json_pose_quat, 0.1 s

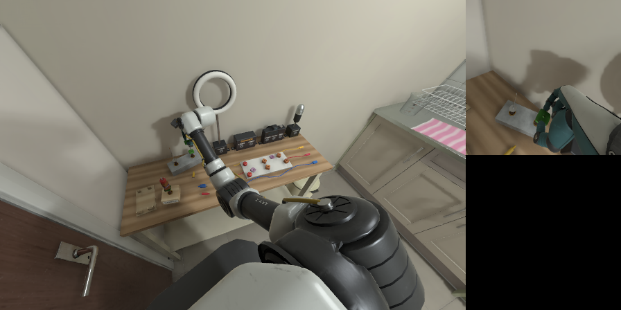R 634 -193 180, 3 26 -97, 100 -4 2, 13, tips 17 26 107, 17 65 108, 6 44 63, -10 42 56, -22 42 52. Base. Head -36 47. Camera 57 -50 697, 55 -39 -74, -59 -81 0
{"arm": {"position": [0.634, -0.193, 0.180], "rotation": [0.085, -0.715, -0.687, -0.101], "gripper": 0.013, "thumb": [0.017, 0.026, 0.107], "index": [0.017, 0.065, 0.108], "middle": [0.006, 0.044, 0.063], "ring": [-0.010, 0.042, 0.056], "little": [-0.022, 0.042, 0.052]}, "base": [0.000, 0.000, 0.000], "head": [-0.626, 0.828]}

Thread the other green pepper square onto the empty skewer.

{"arm": {"position": [0.655, -0.149, 0.183], "rotation": [0.087, -0.695, -0.707, -0.094], "gripper": 0.000, "thumb": [0.017, 0.032, 0.104], "index": [0.018, 0.057, 0.105], "ring": [-0.010, 0.042, 0.057], "little": [-0.021, 0.041, 0.052]}}
